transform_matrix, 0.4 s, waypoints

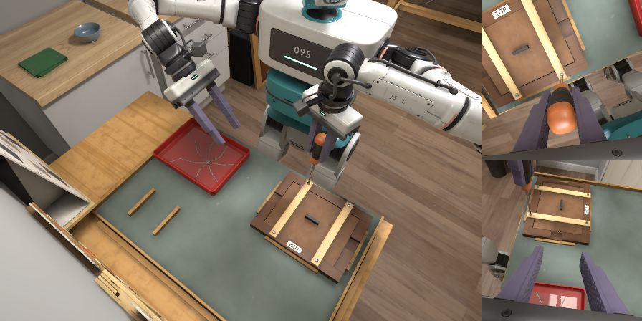R 420 -44 227, 0 67 -74, 100 0 0, 54. L 315 160 186, 0 0 -100, -28 -96 0, 29. Base. Camera 800 295 798, -46 -37 -81, -59 80 -2
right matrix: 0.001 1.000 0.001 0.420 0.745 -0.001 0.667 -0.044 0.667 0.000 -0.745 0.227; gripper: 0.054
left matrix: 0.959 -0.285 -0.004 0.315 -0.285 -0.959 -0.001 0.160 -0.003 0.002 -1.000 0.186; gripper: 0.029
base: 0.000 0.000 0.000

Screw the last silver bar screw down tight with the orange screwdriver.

left matrix: 0.863 0.505 -0.002 0.315 0.505 -0.863 -0.003 0.160 -0.004 0.001 -1.000 0.186; gripper: 0.000
